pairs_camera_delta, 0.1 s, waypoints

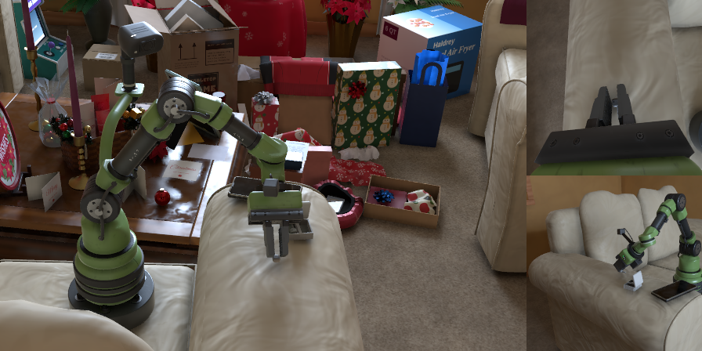R 25 134 1264, 5 97 -22, -99 2 -12, 13. Camera 840, 5 -84 -54

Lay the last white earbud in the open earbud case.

position x=+37 y=-34 z=+33 rotation rx=+9.0 ry=-1.1 rz=+0.7 grip=-4
